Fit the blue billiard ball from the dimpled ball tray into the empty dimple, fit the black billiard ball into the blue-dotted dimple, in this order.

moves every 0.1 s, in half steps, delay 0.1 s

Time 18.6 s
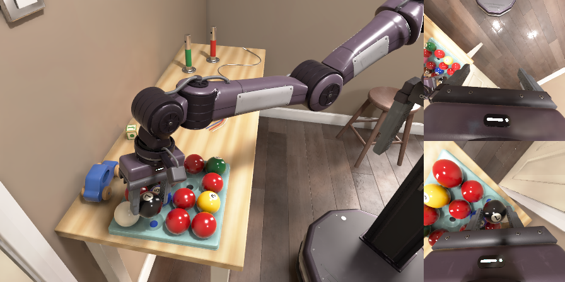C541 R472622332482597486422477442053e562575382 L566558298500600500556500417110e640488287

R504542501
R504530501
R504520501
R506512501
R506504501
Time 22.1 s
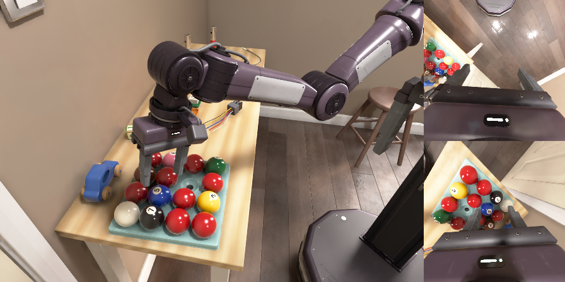C541 R480601336482597486422477442061e566580381 L566558298500600500556500417110e640488287

done
